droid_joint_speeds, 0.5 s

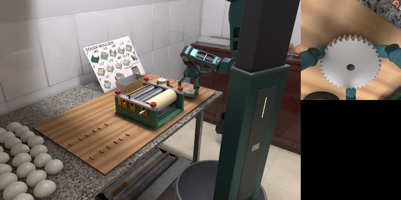R joints -34 -16 119 -37 -106 -89, 267 63 50, -4 7 -100, -40 91 8, 81, tips 0 -49 152, 43 25 152, -42 24 152. Torso joints 715. Base. Camera -788 871 644, 80 -41 -44, -46 -89 -1

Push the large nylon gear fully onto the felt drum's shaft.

[0.89, 0.12, -0.01, 1.27, -0.01, -0.67, 0.55, 0.000, 0.000, 0.000, 0.000, 0.000, 0.000, 0.000, 0.000, 0.000, 0.000, 0.000, 0.000, 0.000]
